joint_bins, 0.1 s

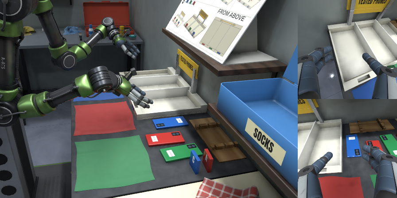R joints 5 -20 134 49 -71 64, 496 -168 125, 82 1 -58, 2 -100 0, 73, tips 0 -46 145, 12 45 147, -12 44 147. L joints 36 9 110 72 -115 50, 548 332 146, 71 -31 -63, -36 -93 4, 75, tips 0 47 146, 12 -46 147, -12 -46 147. Torso joints 536. Base. Camera 274 -1083 625, 22 85 -47, 97 -23 3

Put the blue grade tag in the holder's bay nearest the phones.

143 135 122 136 115 120 149 128 128 128 128 128 128 128 128 128 128 128 128 128 128 128 154 128 128 128 128 128 128 128 128 128 128 128 128 128
